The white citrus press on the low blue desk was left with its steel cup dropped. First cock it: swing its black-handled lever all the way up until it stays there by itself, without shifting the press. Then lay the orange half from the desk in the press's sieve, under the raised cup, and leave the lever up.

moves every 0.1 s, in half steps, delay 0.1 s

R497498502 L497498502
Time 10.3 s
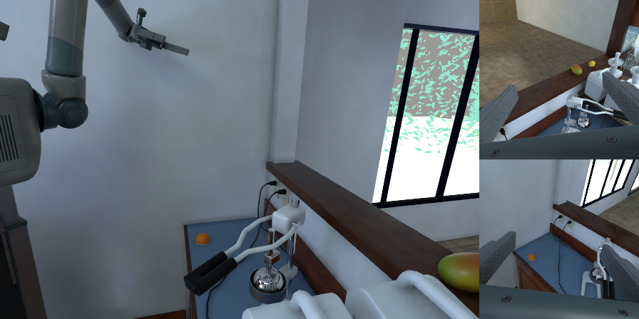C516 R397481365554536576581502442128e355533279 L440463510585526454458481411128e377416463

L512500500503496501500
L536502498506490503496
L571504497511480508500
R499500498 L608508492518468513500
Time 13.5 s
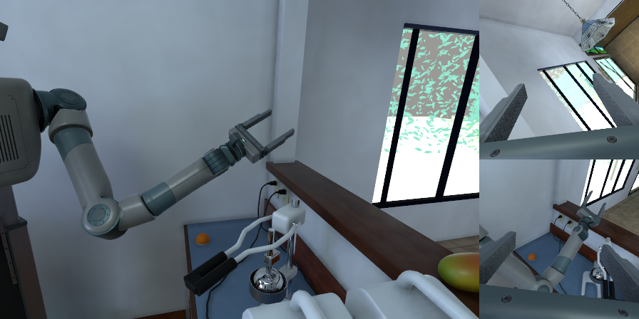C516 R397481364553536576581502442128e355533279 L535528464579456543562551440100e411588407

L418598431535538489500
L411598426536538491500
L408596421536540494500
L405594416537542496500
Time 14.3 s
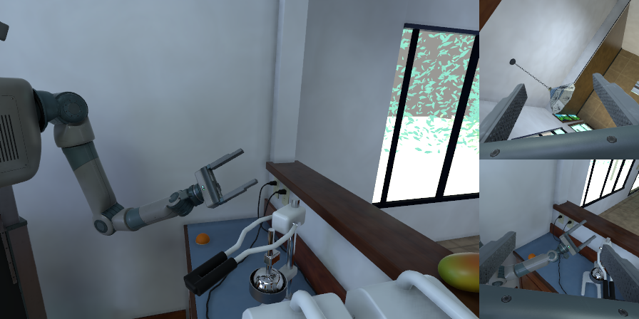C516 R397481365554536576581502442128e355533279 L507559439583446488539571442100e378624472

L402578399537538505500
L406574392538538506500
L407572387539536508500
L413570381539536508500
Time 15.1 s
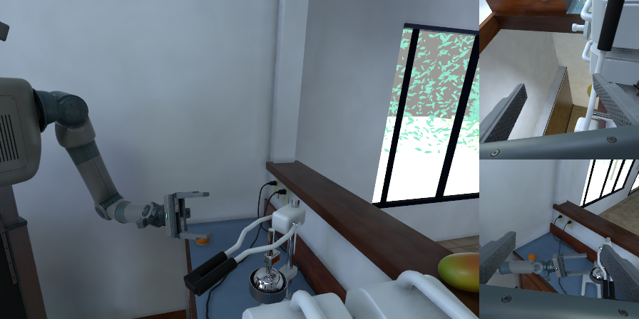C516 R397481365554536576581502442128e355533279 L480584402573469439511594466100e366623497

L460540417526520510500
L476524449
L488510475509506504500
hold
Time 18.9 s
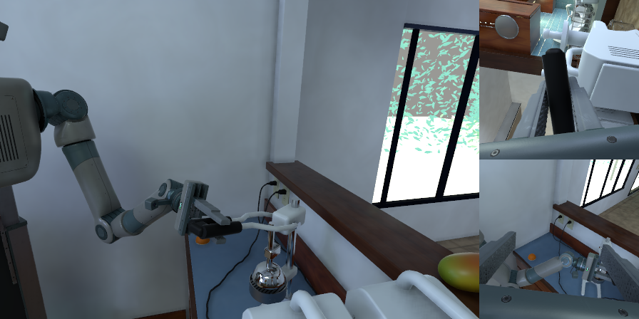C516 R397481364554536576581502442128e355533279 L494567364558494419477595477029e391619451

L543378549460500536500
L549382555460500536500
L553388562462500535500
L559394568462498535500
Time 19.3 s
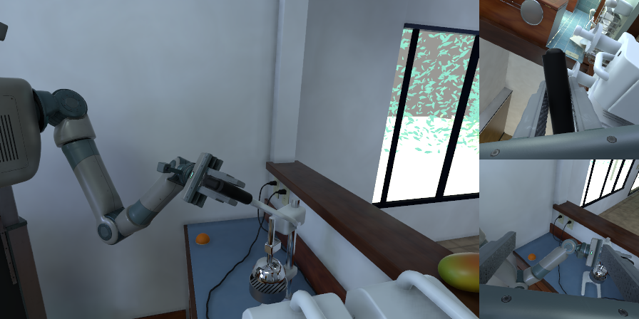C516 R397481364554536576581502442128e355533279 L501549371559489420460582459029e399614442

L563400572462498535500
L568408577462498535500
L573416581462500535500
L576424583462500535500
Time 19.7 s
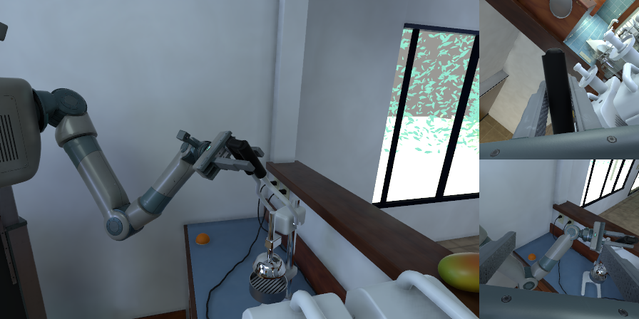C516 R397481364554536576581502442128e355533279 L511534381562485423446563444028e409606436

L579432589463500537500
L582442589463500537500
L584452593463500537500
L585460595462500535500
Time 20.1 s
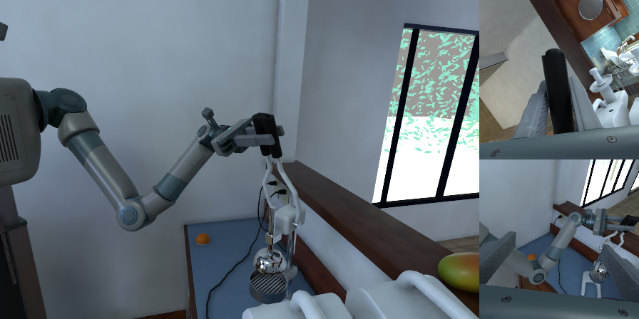C516 R397481364554536576581502442128e355533279 L524524395565482426435538434028e420597435

L586470596462498535500
L586478596464498534500
L579486589467498532500
L571494577472500527500
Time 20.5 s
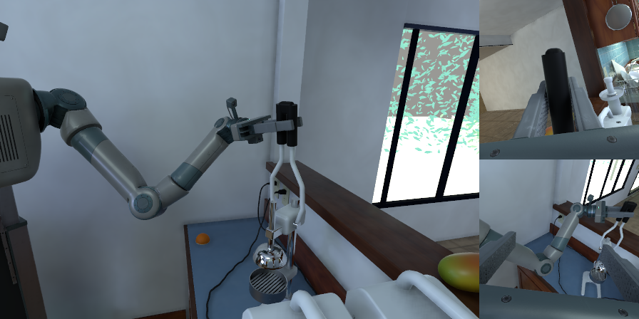C516 R397481364554536576581502442128e355533279 L538519409569480430431511429028e429589437

L555498561478500522500
L540500547482500517500
L524500530488498511500
L513498520492498507500
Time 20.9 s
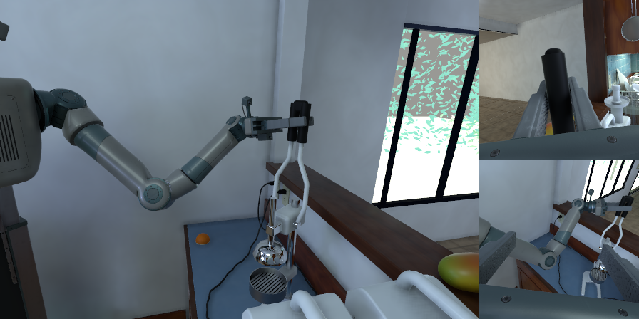C516 R397481365554536576581502442128e355533279 L547519419571480433430493429028e435583440

L506498510
L504498507499500503532
hold
hold
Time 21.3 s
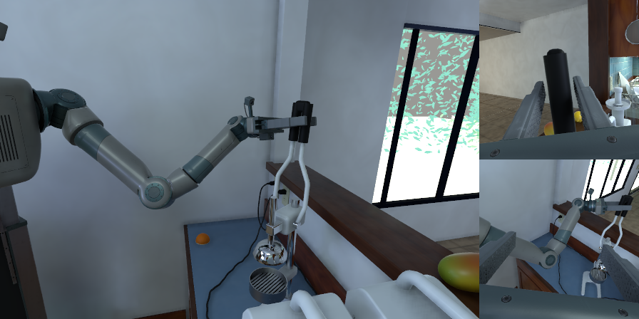C516 R397481364554536576581502442128e355533279 L549519421572480433431490428057e436582440

L498498501500500500500
hold
L495496498
hold
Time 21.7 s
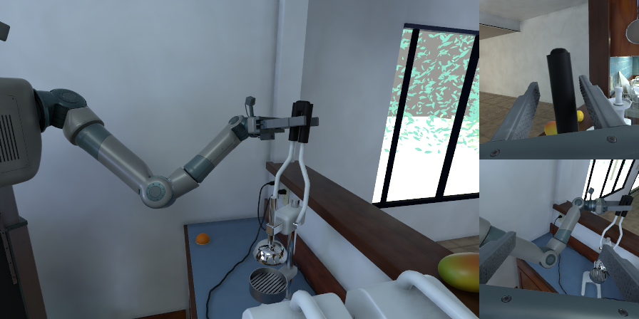C516 R397481365553536576581502442128e355533279 L549519421572481433431490428060e437582441

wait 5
L496498500
hold
hold
hold
L485500511500500500503
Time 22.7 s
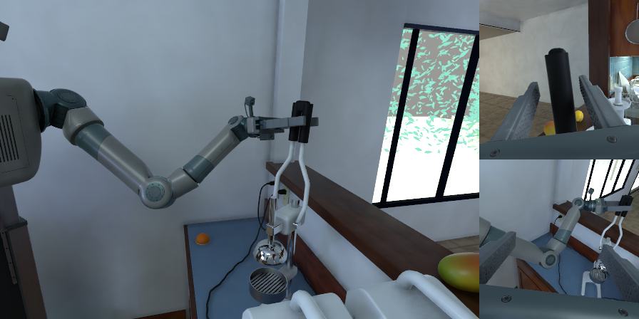C516 R397481365554536576581502442128e355533279 L549519421572480433431490428060e436582440

L471504523500500500511
L447510548
L426518569500500500509
L413530583501498502500
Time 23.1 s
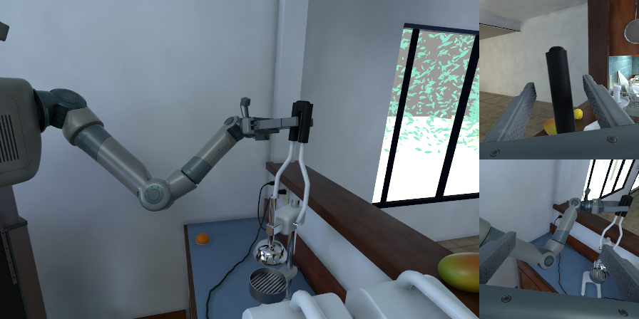C516 R397481365553536576581502442128e355533279 L544521425572481434431490428080e435584442

L411544586505494504500
L420566583511488508500
L431588577517482514500
L441608572521478518500
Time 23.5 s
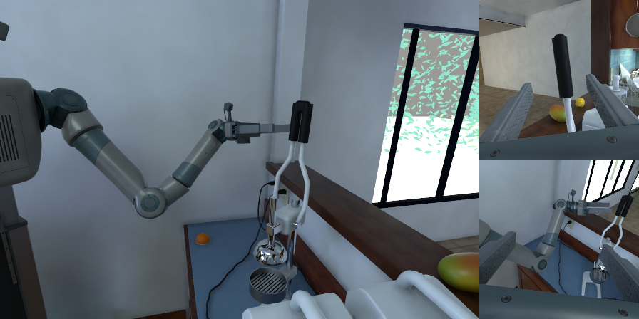C516 R397481365553536576581502442128e355533279 L531529439576485436435490425080e428594448

L448622570525474520500
L450628571528472521500
L452630570529470523500
L452628570529470523500
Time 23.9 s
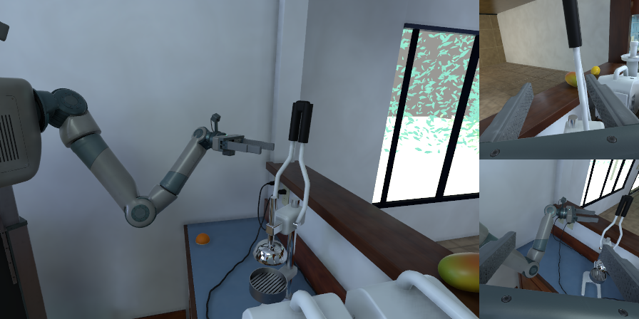C516 R397481365553536576581502442128e355533279 L523548450585502447447495415080e417605453

L452628570527470524500
L450628571527472524500
L449628572526472522500
L447624573526472522500
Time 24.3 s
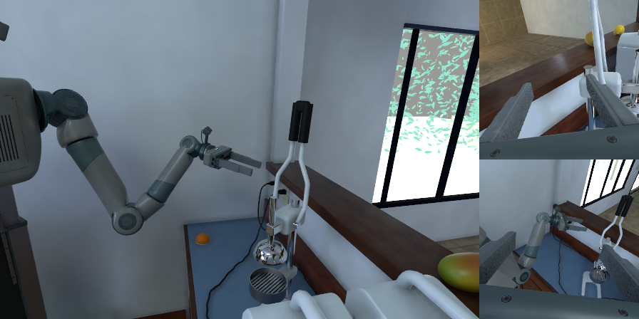C516 R397481365553536576581502442128e355533279 L515569461591520463462502408080e404614455

L444622572523474521500
L442618573521476521500e417534503
L441616574518478520500e415530504
L438612574516478516500e413528505
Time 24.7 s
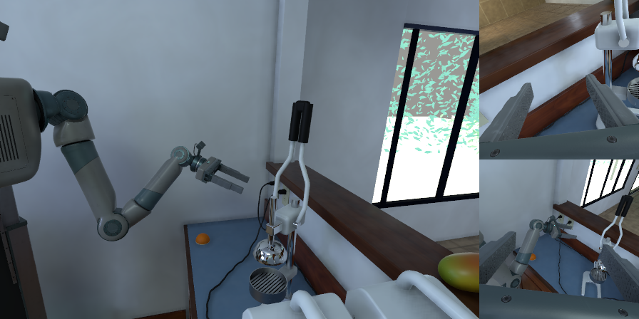C516 R397481365553536576581502442128e355533279 L507589473592534480475511404080e390620455

L436610574513480516503e414524502
L433610574511482515500e412522503
L430608576509482516504e414518507
L426606578508484514500
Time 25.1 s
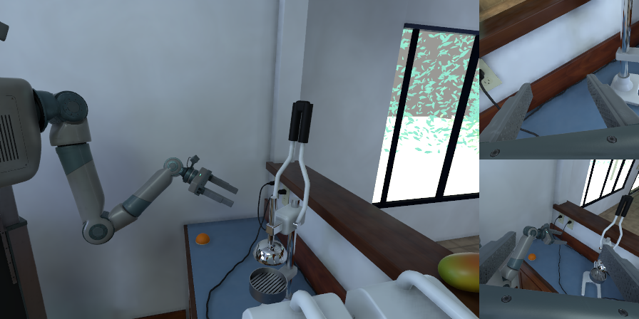C516 R397481365554536576581502442128e355533279 L497607484590543492484516403085e376624456

L425604579504486511504
L420602579501488511500
L419598577498490508503
L418596578495490507500
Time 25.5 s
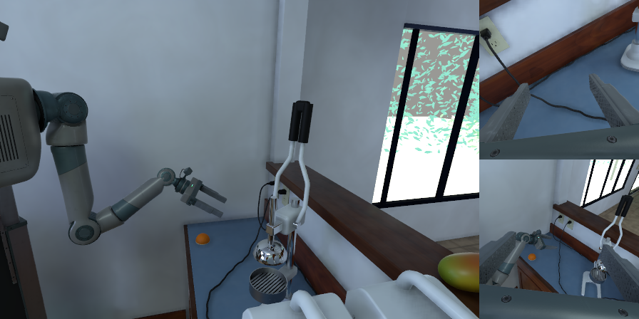C516 R397481365554536576581502442128e355533279 L485624497587549500490517402092e361627459

L416592579494492506503
L414590580491494505500e411498545
L413588578489496504503
L411586579488496502500
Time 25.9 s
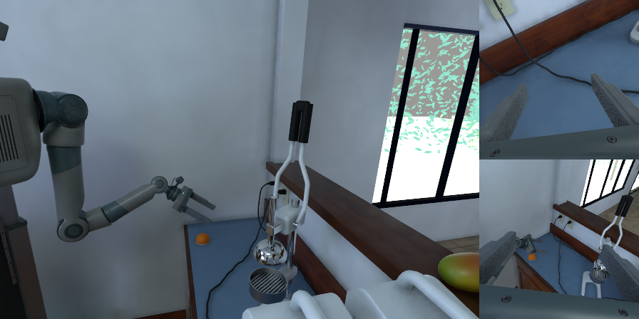C516 R397481365554536576581502442128e355533279 L472639509585552501494513401098e347627464

L411586579488496502503
L411586579488496502500
L413584578488496502503
L419578573488496502500
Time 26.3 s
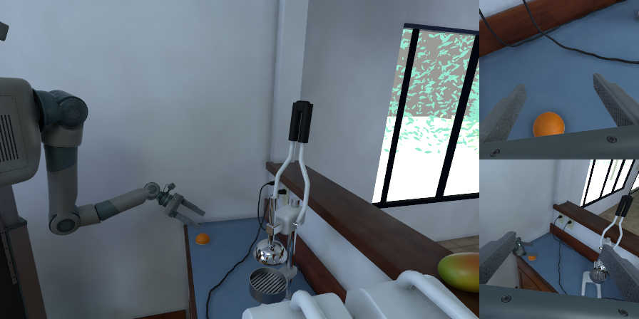C516 R397481365554536576581502442128e355533279 L458653521585553499495506400104e333626472

L427570566490496503500
L443554550492498502500
L459536537
L477520520
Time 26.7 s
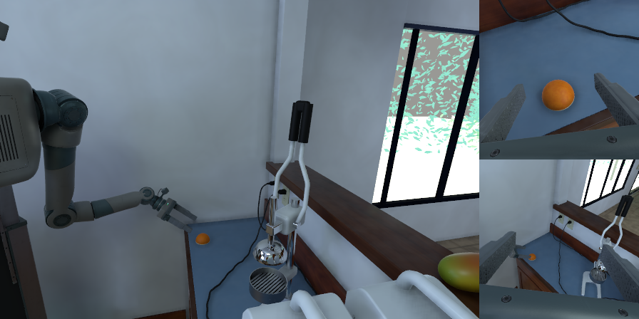C516 R397481365554536576581502442128e355533279 L447664531584554497497500400104e325623479

hold
hold
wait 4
L500500500
hold
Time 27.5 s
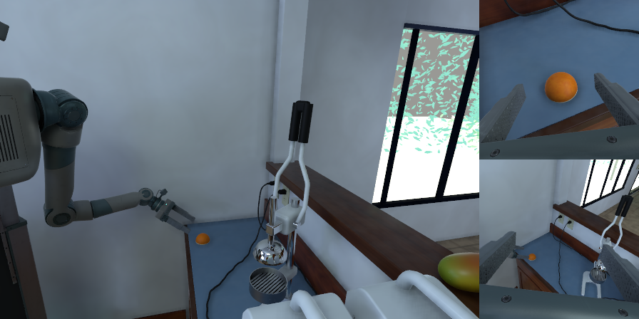C516 R397481365554536576581502442128e355533279 L445666533584554497497500400104e324622481

hold
L509510500500500500497
L521524500500500500493
L538542499
L550556500500500500495
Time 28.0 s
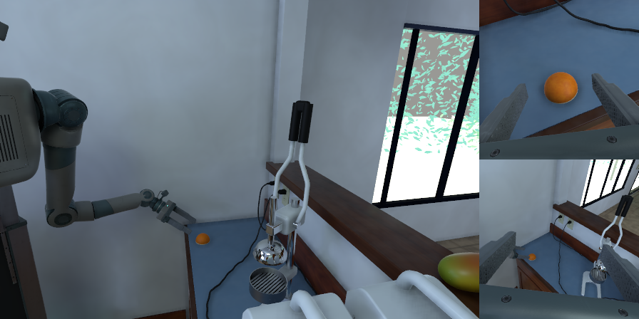C516 R397481365554536576581502442128e355533279 L447668533584554497497500400097e325623481

L554560502
L552558503500498500495
L542550502
L534540499
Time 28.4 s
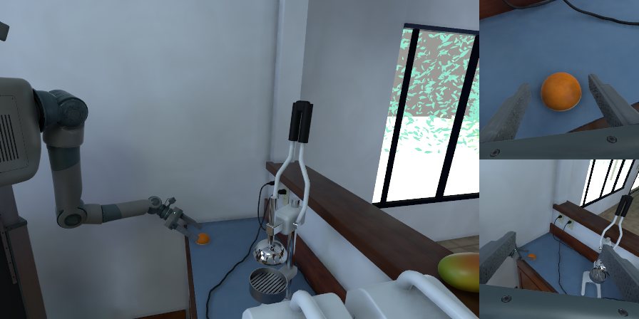C516 R397481365554536576581502442128e355533279 L456678533584554497497500400087e333625482

L522528499
L515520498
L509510500
hold
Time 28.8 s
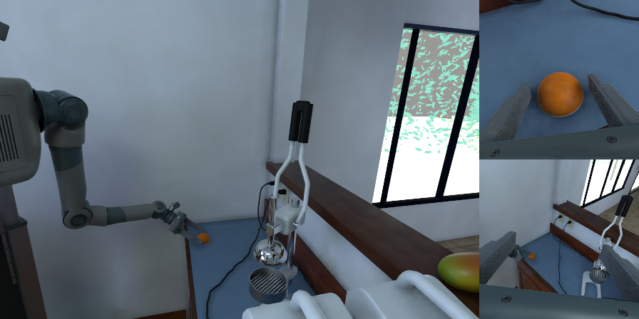C516 R397481365554536576581502442128e355533279 L460683533584554498497500400087e339625483

hold
L498500501500500500493
hold
hold
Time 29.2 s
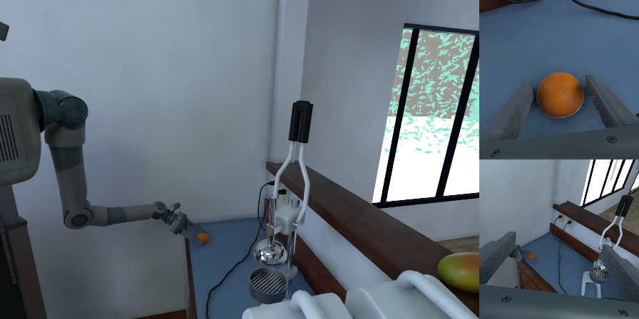C516 R397481365554536576581502442128e355533279 L460683533584554498497500400080e340625483

L498498501
L498498501500500500486
hold
hold
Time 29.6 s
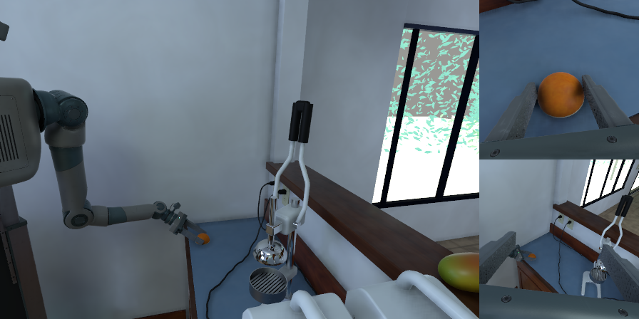C516 R397481365554536576581502442128e355533279 L460683533584554498497500400068e340625483

hold
L498482501500500500497
L499464498
L505436484500504500497
L515418464500506500500
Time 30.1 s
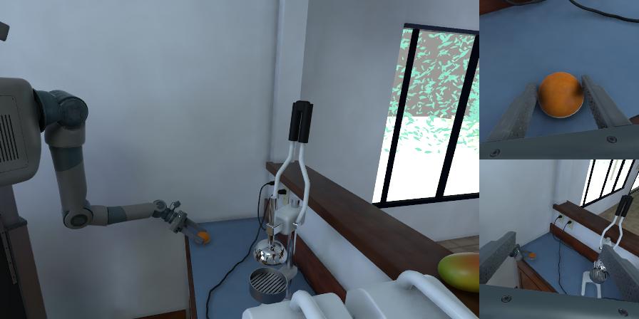C516 R397481365554536576581502442128e355533279 L460680533584554498497500400067e339625483

L527416434500512500497
L537426406500516500500
L544436386500520500500
L549440374499522498497
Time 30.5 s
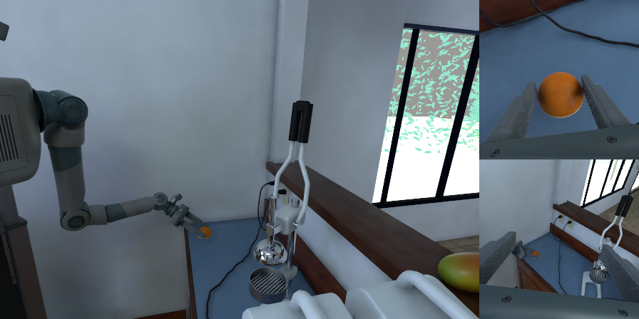C516 R397481365554536576581502442128e355533279 L465668522583555492491500400067e339626480

L552440371499524498500
L551442369499524498500
L552442368500524500500
L552444368500524500500
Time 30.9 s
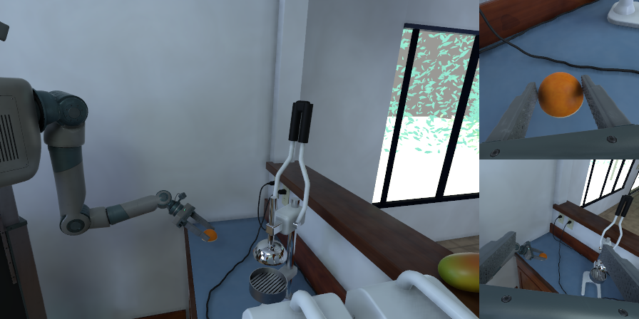C516 R397481365554536576581502442128e355533279 L473659501582555482479500402067e343627474

L552444368500524500500
L551444369499524498500
L551442369499524498500
L551442369499522498500
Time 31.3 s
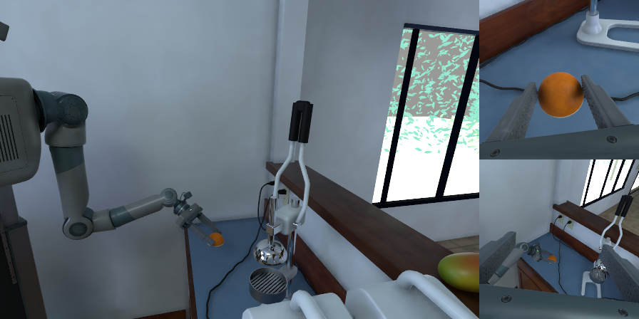C516 R397481365554536576581502442128e355533279 L482651480579555472466500406067e350627468

L551442369500522500500
L551444369500524500500e567494467
L549442370500524500500e570492470
L550442372500524500500
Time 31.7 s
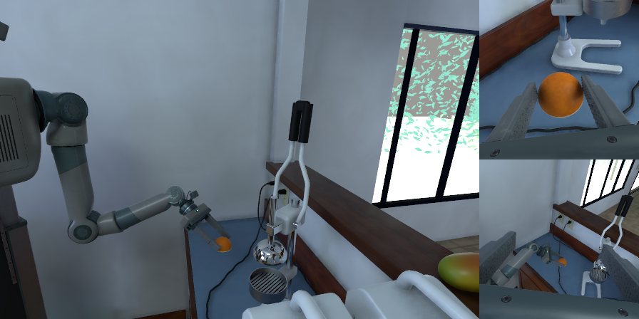C516 R397481365554536576581502442128e355533279 L490642459574555462455500411067e360627462

L549442370500524500500
L548444373497522499500
L545448379497522499500
L539452393499520498500
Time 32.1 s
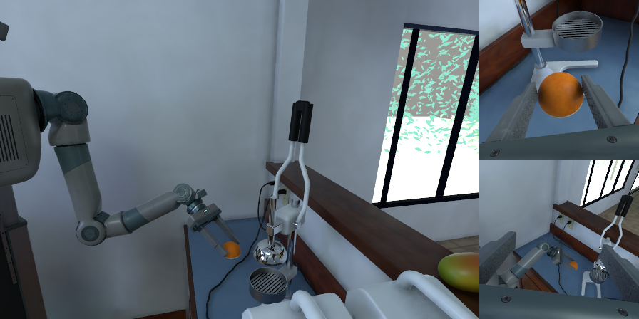C516 R397481365554536576581502442128e355533279 L499633438569555453444500417067e372625456

L530462419500516500500
L519472444500510500500
L510482469
hold
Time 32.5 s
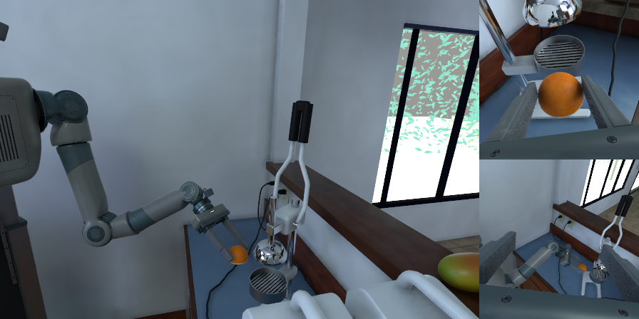C516 R397481365554536576581502442128e355533279 L504628425565555447437500422067e381622451

hold
hold
hold
L510500492
L524500482
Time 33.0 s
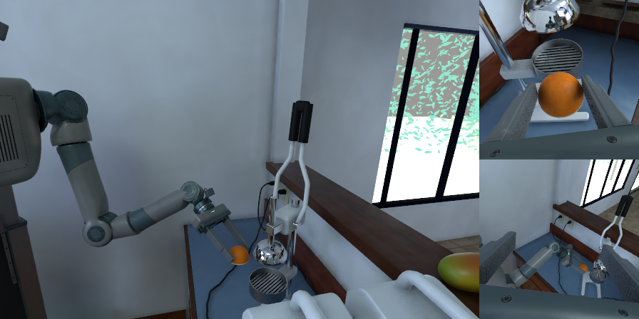C516 R397481365554536576581502442128e355533279 L504627423565555447437500423067e382622450

L544502464
L561502450e554478477
L572506439
L577506437
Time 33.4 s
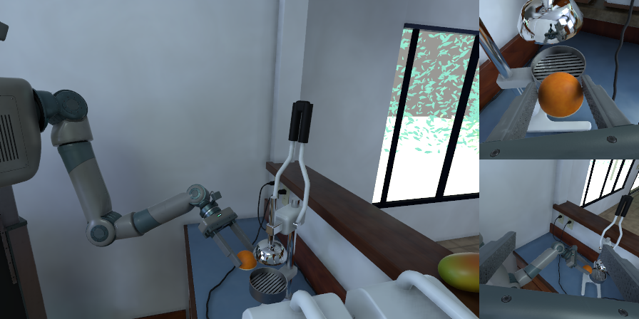C516 R397481365554536576581502442128e355533279 L512628418565555447437500423067e387620447

L570506440
L559508449
L545512461
L532518471
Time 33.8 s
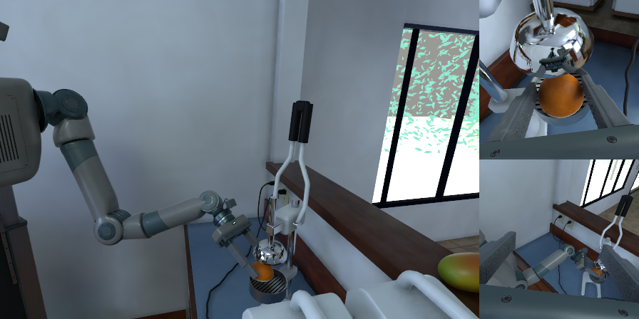C516 R397481365554536576581502442128e355533279 L523630408565555447437500423067e396615442

L520524482
L510530490
L503526498
L500520500
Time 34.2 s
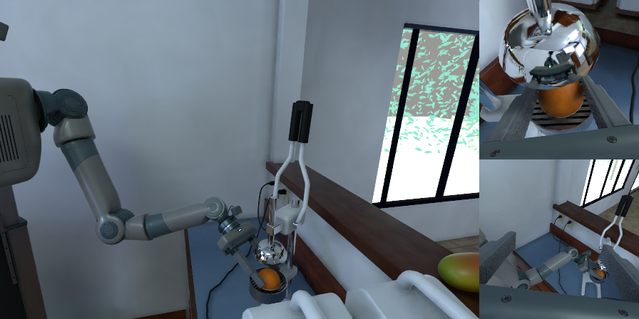C516 R397481365554536576581502442128e355533279 L527634405565555447437500423067e399613441

hold
L498504501
hold
hold
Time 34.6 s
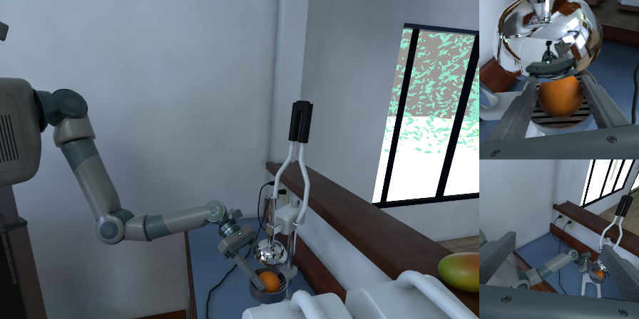C516 R397481365554536576581502442128e355533279 L527636405565555447437500423067e399613441

hold
L498498501500500500507
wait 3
L495494503
L489488509
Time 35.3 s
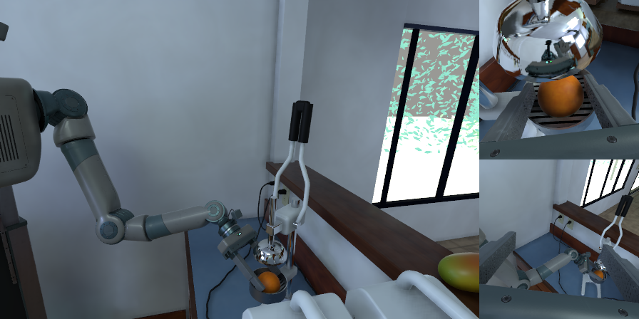C516 R397481365554536576581502442128e355533279 L527636405565555447437500423074e399613441

L479480516
L469468526
L455454539
L439442550e468520525
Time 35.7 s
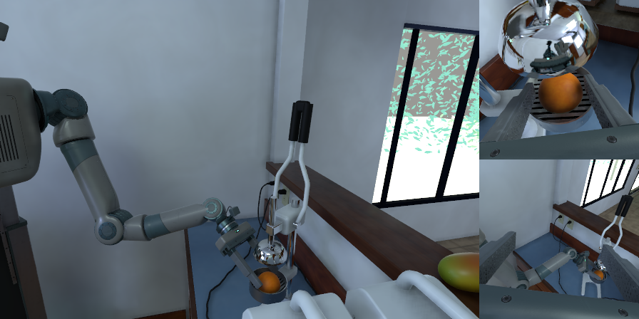C516 R397481365554536576581502442128e355533279 L524634407565555447437500423074e397614441

L426434560500502500517
L418428566
L415426570500502500527
L417428569
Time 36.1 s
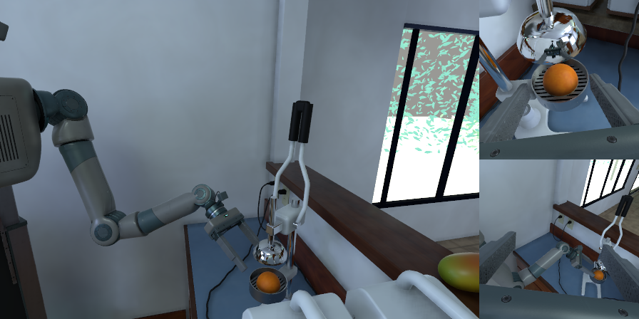C516 R397481365553536576581502442128e355533279 L514624416565555447437500423091e391618446

L427438561500500500508
L441450547
L460466531
hold
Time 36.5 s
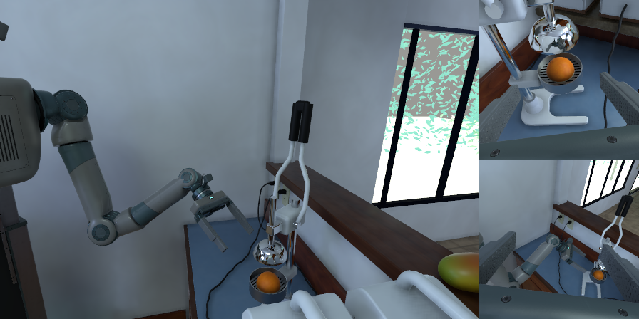C516 R397481365554536576581502442128e355533279 L502614425565555447437500423120e386621450

hold
hold
hold
hold
